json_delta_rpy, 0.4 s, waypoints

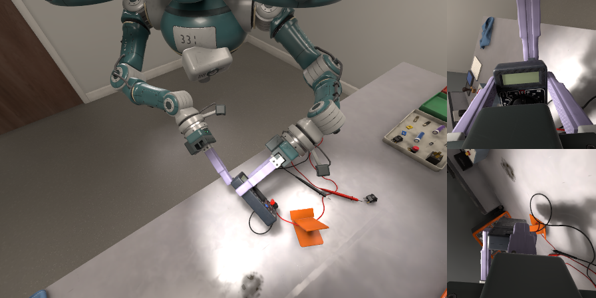R 466 144 120, 59 64 -50, -69 8 -72, 0. L 483 185 132, 49 -67 -55, -69 8 -72, 69. Camera 723 196 562, -61 -14 -78, -17 98 -5

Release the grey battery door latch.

{"right": {"position": {"x": -0.5, "y": -4.5, "z": 1.7}, "rotation": {"roll": 0.2, "pitch": -0.1, "yaw": 0.3}}, "left": {"position": {"x": 1.1, "y": -0.3, "z": -0.8}, "rotation": {"roll": 0.2, "pitch": -0.2, "yaw": 0.2}, "grip": 0.73}}
